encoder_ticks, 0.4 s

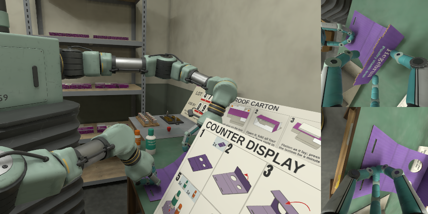R joints 63 -2 -93 91 -145 63 -143, 400 245 15, 11 58 -80, 69 54 49, 0, tips 0 -1 143, 8 7 146, -6 8 145. L joints 92 52 -109 68 -92 102 88, 500 376 100, -26 -31 -91, -36 91 -21, 83, tips 0 50 147, 41 -24 147, -45 -23 147. Torso joints 367. Base. Camera 729 -273 413, -50 84 -22, 86 52 3
2765,2026,992,3087,395,2765,421,0,0,-1,143,8,7,146,-6,8,145,3095,2638,806,2819,997,3213,3053,83,0,50,147,41,-24,147,-45,-23,147,367,0,0,2048

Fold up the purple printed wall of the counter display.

2760,2024,989,3078,397,2762,418,0,0,3,141,1,1,141,-1,0,141,3093,2634,805,2820,1001,3221,3052,61,0,41,146,34,-19,145,-34,-20,146,367,0,0,2048
